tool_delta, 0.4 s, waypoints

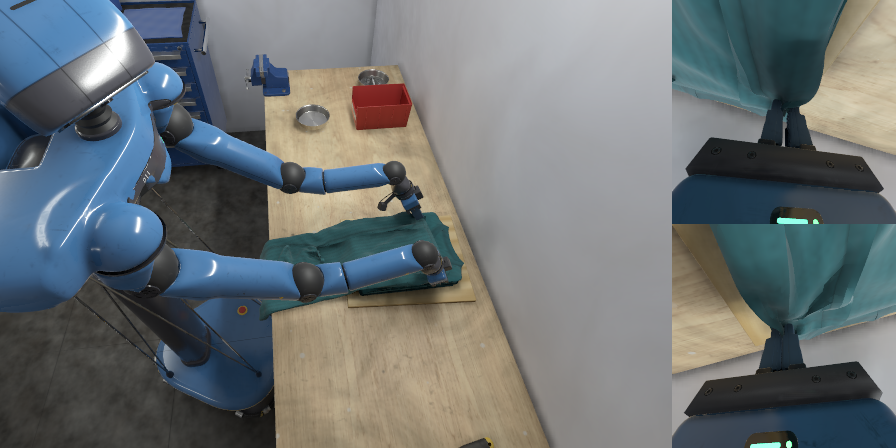R 358 1040 557, 46 86 20, -16 -14 98, 5. L 314 1039 795, 50 86 -4, -16 14 98, 11. Base. Camera 1991, 2 81 58, 100 -3 0

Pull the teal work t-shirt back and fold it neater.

R501499503500500500504 L502502504500501500497 B500500500
